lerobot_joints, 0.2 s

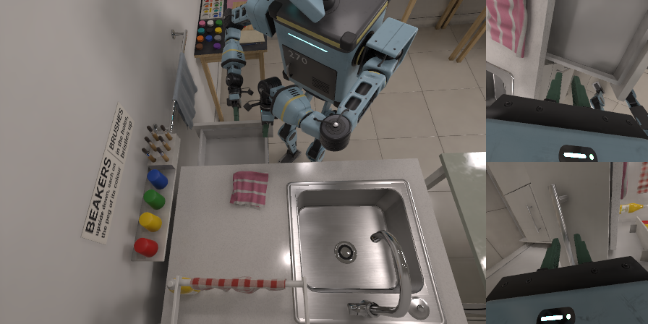R joints -5 59 -32 115 -8 0 -46, 342 -234 812, 67 61 -42, 32 27 91, 28. L joints 96 10 -95 113 62 -100 54, 392 6 981, 37 15 -92, -67 -64 -37, 20. Torso joints 494. Base. Camera 858 438 1975, -27 -37 -89, -66 75 -11
{"right_j1.pos": -4.8, "right_j2.pos": 58.7, "right_j3.pos": -31.7, "right_j4.pos": 114.9, "right_j5.pos": -8.3, "right_j6.pos": 0.1, "right_j7.pos": -45.7, "right_grip.pos": 25, "left_j1.pos": 96.3, "left_j2.pos": 10.1, "left_j3.pos": -94.9, "left_j4.pos": 112.6, "left_j5.pos": 61.7, "left_j6.pos": -100.3, "left_j7.pos": 53.7, "left_grip.pos": 18, "t1.pos": 493.5, "forward.pos": 0.0, "left.pos": 0.0, "turn_left.pos": 0.0}

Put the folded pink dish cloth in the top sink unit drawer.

{"right_j1.pos": -5.6, "right_j2.pos": 65.4, "right_j3.pos": -31.5, "right_j4.pos": 120.7, "right_j5.pos": -6.0, "right_j6.pos": -3.4, "right_j7.pos": -43.3, "right_grip.pos": 25, "left_j1.pos": 96.3, "left_j2.pos": 10.1, "left_j3.pos": -94.9, "left_j4.pos": 112.5, "left_j5.pos": 61.7, "left_j6.pos": -100.2, "left_j7.pos": 53.6, "left_grip.pos": 18, "t1.pos": 493.6, "forward.pos": 0.0, "left.pos": 0.0, "turn_left.pos": 0.0}
